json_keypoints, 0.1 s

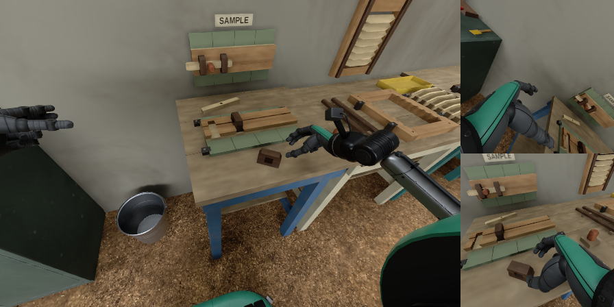R 455 -328 88, 37 53 -77, 82 -57 0, 48, tips 15 15 124, 24 78 125, 6 78 126, -10 40 66, -21 39 60. L 515 219 248, 52 -80 -31, -79 -59 19, 96, tips 15 12 123, 24 -105 124, 6 -106 125, -10 -40 66, -22 -39 60. Base. Head -17 40. Camera 128 -24 472, 66 -22 -72, -28 -96 3
{"right": {"points": [411.3, -391.2, 180.5, 427.3, -308.7, 88.4, 483.1, -347.4, 88.4], "thumb": [15.0, 15.2, 124.3], "index": [24.2, 78.1, 125.2], "middle": [6.3, 78.1, 125.5], "ring": [-9.6, 39.9, 66.0], "little": [-21.5, 38.8, 59.6]}, "left": {"points": [453.1, 314.5, 284.5, 469.6, 184.8, 258.5, 561.1, 252.7, 236.6], "thumb": [15.0, 12.3, 123.0], "index": [23.7, -105.4, 124.3], "middle": [5.9, -106.1, 125.3], "ring": [-10.2, -39.8, 66.0], "little": [-21.7, -39.2, 59.7]}, "base": [0.0, 0.0, 0.000], "head": [-0.289, 0.703]}

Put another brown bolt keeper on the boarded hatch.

{"right": {"points": [412.0, -389.3, 177.2, 427.9, -306.7, 85.1, 483.9, -345.6, 85.1], "thumb": [15.1, 15.2, 123.8], "ring": [-9.6, 39.8, 66.0], "little": [-21.3, 38.8, 59.6]}, "left": {"points": [453.5, 314.6, 284.3, 470.0, 184.9, 258.3, 561.5, 252.8, 236.4], "thumb": [15.1, 12.0, 123.1], "middle": [5.5, -106.2, 125.3], "ring": [-10.3, -39.8, 65.7], "little": [-21.1, -38.9, 59.6]}}
